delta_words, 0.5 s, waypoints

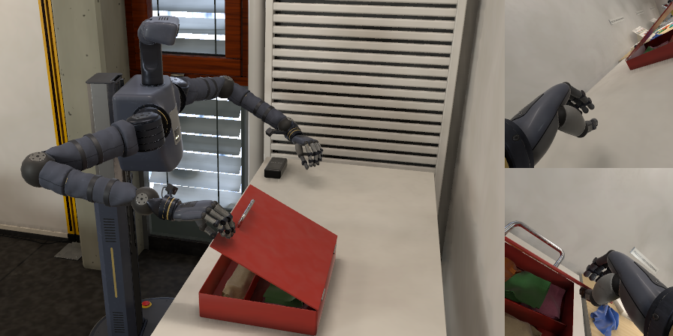R -66 726 1337, 65 74 -16, 72 -67 -19, 22, tips 15 28 124, 21 65 125, 4 65 125, -13 65 122, -28 68 109. L 221 840 2103, 22 81 -55, -47 58 67, 19, tips 15 -30 124, 21 -63 126, 4 -63 125, -13 -64 122, -28 -66 109. Base. Camera 1747, 0 38 93, 100 0 0

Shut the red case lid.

R left 24 down 52 away 7 tipnear 1 tipright 1 close 4t500505499i500500500m500500500r500500500l500500500 L right 0t500500500i500500500m500500500r500501499l500500500 B500500500
